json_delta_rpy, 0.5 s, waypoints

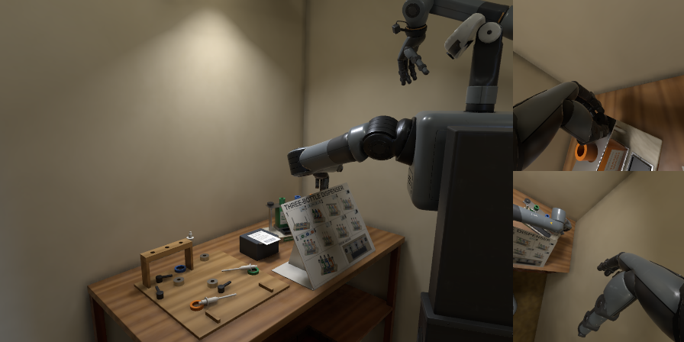R 386 116 691, -7 -39 -92, 89 39 -23, 96, tips 17 -13 122, 29 106 123, 6 107 125, -18 107 121. L 653 438 166, -1 2 -100, -100 -5 1, 21, tips 17 -28 123, 25 -65 125, 6 -65 124, -13 -41 58. Base. Camera -967 268 653, 93 29 -23, 29 -96 -1

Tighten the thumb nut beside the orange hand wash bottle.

{"right": {"position": {"x": 1.4, "y": 0.4, "z": -0.4}, "thumb": {"thumb_x": 0.0, "thumb_y": 0.1, "thumb_z": 0.0}, "index": {"index_x": 0.0, "index_y": -0.1, "index_z": 0.0}, "middle": {"middle_x": 0.0, "middle_y": -0.1, "middle_z": 0.0}, "ring": {"ring_x": 0.0, "ring_y": -0.1, "ring_z": 0.0}}, "left": {"position": {"x": -0.6, "y": -0.2, "z": -2.2}, "rotation": {"roll": -0.8, "pitch": 0.6, "yaw": -40.6}, "grip": 0.06, "thumb": {"thumb_x": 1.6, "thumb_y": -18.6, "thumb_z": -5.8}, "index": {"index_x": -1.0, "index_y": 7.7, "index_z": -2.0}, "middle": {"middle_x": 0.0, "middle_y": 7.5, "middle_z": -2.7}, "ring": {"ring_x": 0.0, "ring_y": -0.8, "ring_z": -0.8}}}
